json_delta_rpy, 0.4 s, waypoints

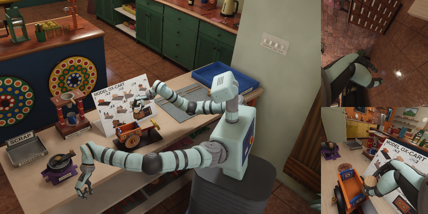R 626 26 1025, -1 51 -86, 100 3 0, 19, tips 13 17 105, 13 60 106, 5 38 54. L 500 628 995, -40 0 -92, -15 -99 7, 9, tips 12 -24 104, 13 -55 105, 6 -37 62. Base. Camera -123 1178 2088, 36 -71 -60, -88 -48 4

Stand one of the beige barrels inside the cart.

{"right": {"position": {"x": 24.5, "y": 82.1, "z": -11.5}, "rotation": {"roll": 0.4, "pitch": -0.6, "yaw": 11.7}, "grip": 0.04, "thumb": {"thumb_x": -0.1, "thumb_y": 7.0, "thumb_z": -1.2}, "index": {"index_x": 0.8, "index_y": -7.7, "index_z": -1.4}, "middle": {"middle_x": 0.0, "middle_y": 0.0, "middle_z": -0.1}}, "left": {"position": {"x": -0.2, "y": 0.3, "z": -0.3}, "rotation": {"roll": 0.1, "pitch": 0.0, "yaw": 0.0}, "thumb": {"thumb_x": 0.0, "thumb_y": -0.9, "thumb_z": -0.7}, "index": {"index_x": -0.4, "index_y": -0.5, "index_z": 0.3}, "middle": {"middle_x": 0.0, "middle_y": 0.1, "middle_z": 0.0}}, "base": {"forward": -0.1, "left": 0.0, "turn_left": 0.0}}
